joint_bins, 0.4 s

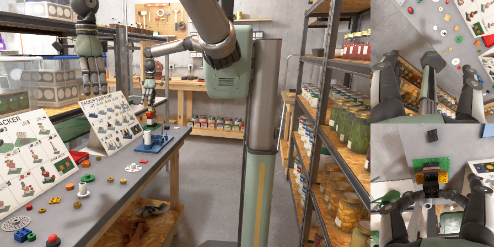R joints 115 68 -131 73 -76 14 16, 495 -599 182, 0 0 -100, 21 98 0, 25, tips 0 -23 130, 23 78 145, 0 19 131, -23 84 143. L joints 155 52 -144 107 -84 34 -108, 464 386 398, 0 0 -100, 54 -84 0, 126, tips 0 76 145, 23 -74 147, 0 -74 147, -23 -74 147. Torso joints 813. Base. Camera 111 1192 502, 8 -96 -25, -100 -9 1

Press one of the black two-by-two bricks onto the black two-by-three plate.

122 128 128 127 133 128 128 20 128 130 126 128 128 128 128 125 126 128 128 128 128 128 128 128 128 128 128 255 128 128 128 128 128 128 128 128 128 128 128 128 128 128 128 128
